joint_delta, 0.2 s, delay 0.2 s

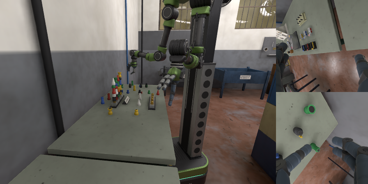R joints 50 7 93 0 -105 6, 399 -602 201, 32 -48 -82, 47 -67 57, 40, tips 0 -29 145, 12 28 147, -12 28 147. L joints 43 -6 117 0 -105 0, 408 528 264, 52 49 -70, -52 -48 -71, 126, tips 0 75 145, 12 -74 147, -12 -74 147. Torso joints 825. Base. Camera 656 1078 462, -20 -94 -29, -98 21 0

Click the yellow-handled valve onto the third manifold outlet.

R496500501499499503501t500500501i500500500m500500500 L500504493500502500500 B501501502
